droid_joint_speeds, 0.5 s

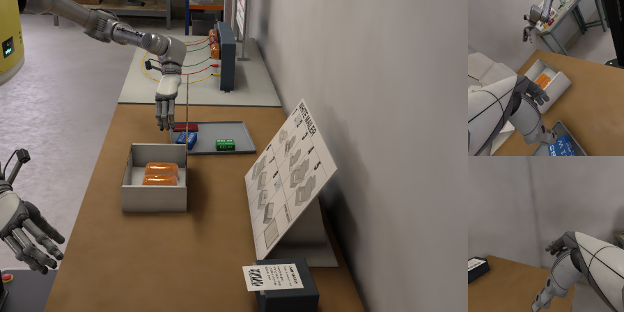R joints -45 49 -9 128 -45 -62 149, 333 -536 156, 74 -12 -67, 12 -95 30, 104, tips 9 -10 133, 25 112 135, 7 113 135, -11 113 131. L joints 32 55 -44 116 87 -62 -53, 516 175 111, 12 -8 -99, 19 98 -5, 64, tips 12 -11 134, 25 -91 136, 7 -91 135, -11 -92 131. Torso joints 817. Base. Camera 576 -1359 779, 9 89 -46, 100 -8 5

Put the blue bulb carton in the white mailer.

[-0.01, 0.00, 0.00, 0.00, 0.00, 0.00, 0.00, 0.00, 0.000, 0.000, 0.000, 0.000, 0.000, 0.000, 0.000, 0.000, 0.000, 0.000, 0.000, 0.000, 0.13, -0.04, 0.06, -0.55, 0.36, -0.21, -0.56, 0.20, -0.004, 0.021, 0.000, 0.000, -0.021, 0.000, 0.000, -0.022, 0.000, 0.000, -0.022, 0.000, 0.000, 0.000, 0.000, 0.000]
